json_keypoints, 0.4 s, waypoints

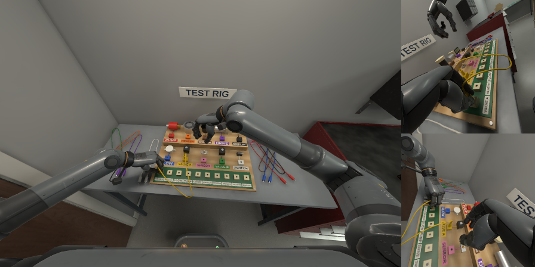R 487 -8 206, -16 13 -98, 64 77 0, 27, tips 17 25 124, 25 69 125, 6 68 125, -13 40 67. L 418 199 55, -1 -24 -97, -50 84 -20, 2, tips 17 -37 123, 24 -55 126, 6 -55 124, -14 -43 56. Base. Head 0 49. Camera 128 0 641, 66 0 -75, 0 -100 0
{"right": {"points": [506.6, -23.4, 323.0, 472.0, -25.7, 205.8, 501.6, 10.4, 205.6], "thumb": [17.1, 25.4, 123.8], "index": [25.5, 68.7, 124.7], "middle": [5.6, 68.4, 124.7], "ring": [-13.1, 40.3, 66.6]}, "left": {"points": [418.4, 227.3, 172.0, 412.2, 208.0, 53.2, 423.0, 189.7, 57.6], "thumb": [16.7, -36.7, 122.8], "index": [24.1, -54.7, 125.8], "middle": [5.6, -55.0, 124.5], "ring": [-13.5, -42.6, 56.2]}, "base": [0.0, 0.0, 0.000], "head": [0.000, 0.849]}

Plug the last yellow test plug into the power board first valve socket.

{"right": {"points": [506.5, -23.5, 322.5, 472.1, -25.6, 205.3, 501.4, 10.0, 205.2], "thumb": [16.9, 25.1, 123.6], "index": [25.6, 68.5, 124.6], "middle": [5.6, 68.5, 124.7], "ring": [-13.1, 40.3, 66.7]}, "left": {"points": [417.8, 228.4, 169.8, 412.4, 208.3, 51.2, 422.4, 191.4, 55.3], "thumb": [19.8, -57.8, 114.4], "index": [23.2, -39.0, 119.6], "middle": [5.6, -44.7, 118.4], "ring": [-13.4, -42.6, 56.1]}}
